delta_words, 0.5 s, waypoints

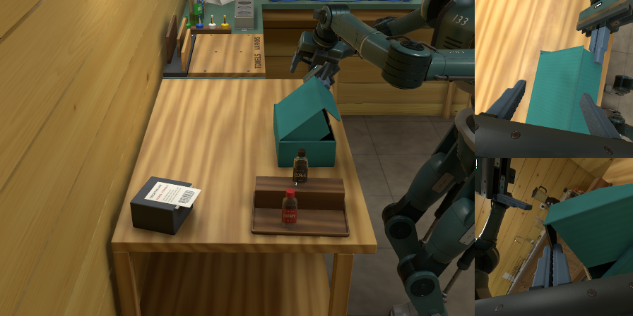R 256 728 1610, 0 0 -100, -69 72 0, 2. L 194 640 1519, -21 87 43, 97 24 0, 80. Base. Camera 874, 0 52 86, 100 1 0

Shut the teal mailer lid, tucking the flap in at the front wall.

R left 4 down 6 tipleft 6 close 2 L left 1 tipaway 0 B500500500
